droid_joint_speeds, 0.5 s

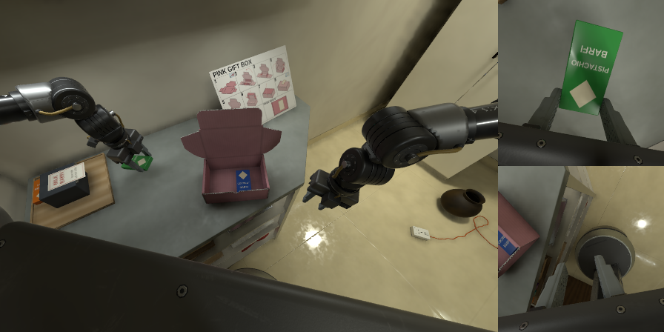R joints 101 26 -113 133 -59 -10 23, 388 -127 144, 4 21 -98, -19 -96 -21, 40. L joints 93 72 -108 107 -67 -4 35, 448 478 104, 12 -8 -99, 99 2 12, 55. Torso joints 825. Base. Head 11 54. Camera 121 15 651, 57 12 -81, 20 -98 0

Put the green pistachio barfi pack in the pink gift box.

[0.00, 0.00, 0.00, 0.00, 0.00, 0.00, 0.00, 0.64, 0.01, 0.02, -0.02, 0.66, 0.17, -0.14, -0.13, 0.59, 0.001, 0.000, 0.000, 0.000, 0.00, 0.00]
